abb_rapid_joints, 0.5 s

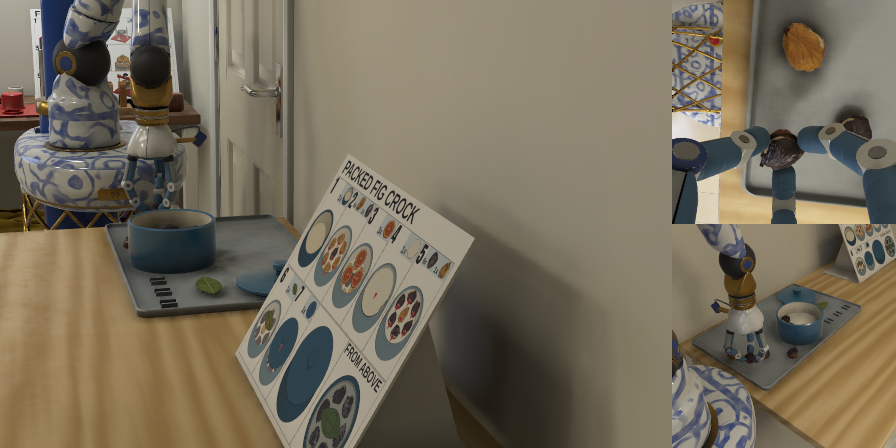R joints -52 22 -34 141 31 24 13, 331 102 854, -1 0 -100, 93 -37 -1, 24, tips 0 -20 146, 17 10 146, -18 10 146. Torso joints 527. Base. Camera 2337 -143 1341, -93 27 -25, 28 96 1
MoveAbsJ [-51.7,21.9,-33.9,140.6,30.7,24.4,12.7], vmax, fine, tool0;
g_MoveTo 24.3;
Set_thumb [0.0,-20.2,146.2];
Set_index [17.3,9.8,145.9];
Set_middle [-17.7,10.1,146.5];
Set_torso [526.7];
Set_base [0.0,0.0,0.0];

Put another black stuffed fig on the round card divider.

MoveAbsJ [-58.6,21.0,-46.7,128.2,23.9,40.0,36.0], vmax, fine, tool0;
g_MoveTo 9.7;
Set_thumb [0.0,-16.4,144.8];
Set_index [13.0,7.4,144.0];
Set_middle [-12.3,6.9,144.1];
Set_base [-0.1,-0.1,0.0];
